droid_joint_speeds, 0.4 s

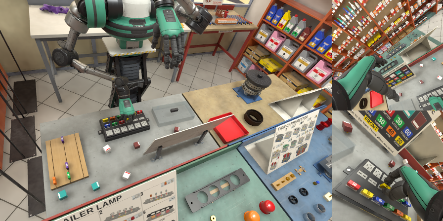R joints -6 32 -37 118 -9 -67 48, 359 -135 60, 3 -6 -100, 100 2 3, 3, tips 16 35 124, 24 53 125, 9 53 125, -10 43 56, -22 42 51. L joints 97 0 -59 76 52 -108 61, 490 -85 555, 0 0 -100, -100 0 0, 96, tips 15 12 123, 21 -106 124, 4 -106 125, -13 -107 122, -28 -104 102. Torso joints 441. Base. Camera 940 -365 871, -52 43 -74, 45 87 19

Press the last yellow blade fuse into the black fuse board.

[-0.01, -0.02, -0.02, -0.10, -0.04, 0.10, 0.03, 1.00, 0.003, 0.013, -0.009, -0.003, -0.009, -0.004, -0.001, -0.006, -0.005, 0.000, 0.000, 0.000, 0.000, 0.000, 0.000, 0.00, -0.01, 0.00, -0.02, 0.00, 0.01, -0.01, 0.00, 0.000, 0.000, 0.000, 0.000, 0.000, 0.000, 0.000, 0.000, 0.000, 0.000, 0.000, 0.000, 0.000, 0.000, 0.000, 0.000, 0.000, 0.000, 0.000]
